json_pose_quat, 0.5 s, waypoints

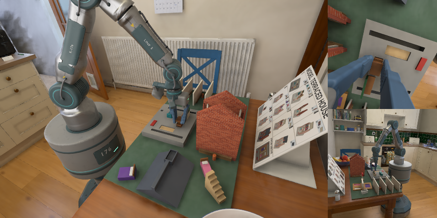R 415 243 828, 1 -1 -100, -99 -16 -1, 25. Base. Camera 774 -278 1341, -52 63 -57, 81 58 -9
{"arm": {"position": [0.415, 0.243, 0.828], "rotation": [0.001, -0.763, 0.646, -0.005], "gripper": 0.025}, "base": [0.000, 0.000, 0.000]}

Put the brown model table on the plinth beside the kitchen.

{"arm": {"position": [0.415, 0.243, 0.822], "rotation": [0.002, -0.764, 0.645, -0.006], "gripper": 0.017}}
